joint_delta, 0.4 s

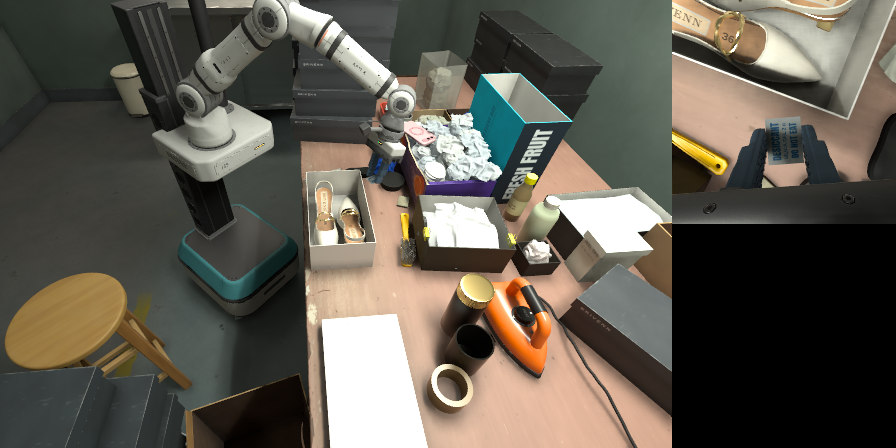R joints -20 45 77 -14 69 -44, 650 155 112, -7 -27 -96, -94 33 -2, 30. Torso joints 459. Camera 1060 -532 742, -43 53 -73, 77 64 2

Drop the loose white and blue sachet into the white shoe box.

R542421574564475573497
